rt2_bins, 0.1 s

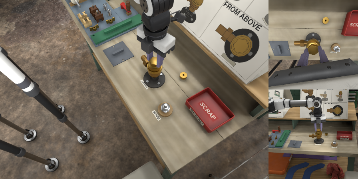R 480 -547 116, 0 0 -100, -3 -100 0, 32. Camera 165 -810 623, 32 40 -86, 70 -71 -7

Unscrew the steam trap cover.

0 128 128 128 128 128 169 213
